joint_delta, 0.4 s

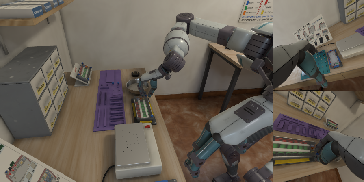R joints 142 75 -118 134 44 -87 104, 614 -387 59, 4 -5 -100, 76 -65 6, 15, tips 22 42 154, 34 77 155, 9 76 155. L joints 118 55 -59 127 66 -98 63, 665 189 271, 0 0 -100, -100 0 0, 119, tips 22 14 152, 30 -130 154, 6 -130 154. Torso joints 292. Base. Camera 925 360 621, -26 -79 -56, -95 31 0

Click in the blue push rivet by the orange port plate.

R508504511496513497485499t500499499i499498500m500499500 B500500500
